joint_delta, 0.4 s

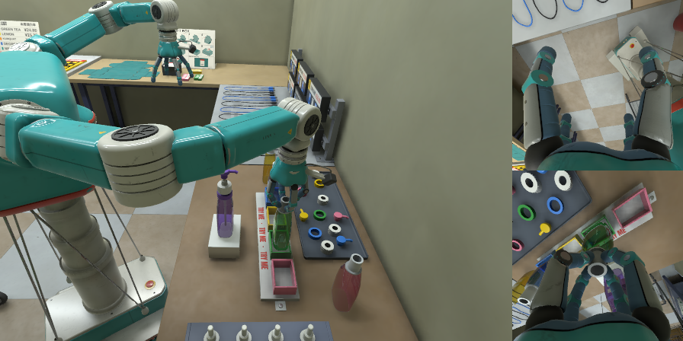R joints 74 85 -70 77 100 -89 -150, 481 -537 177, 0 0 -100, -94 35 0, 17, tips 0 -15 122, 15 0 123, 0 15 122, -16 0 122. L joints 105 49 -74 91 -70 97 -25, 463 139 293, 0 0 -100, 0 -100 0, 126, tips 0 73 123, 73 0 123, 0 -73 123, -73 0 123. Torso joints 414. Base. Camera 141 -891 602, 47 67 -57, 83 -55 5

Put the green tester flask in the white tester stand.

R474494498504495528494485t500522486i468500476m500469477r532500476 B500500500
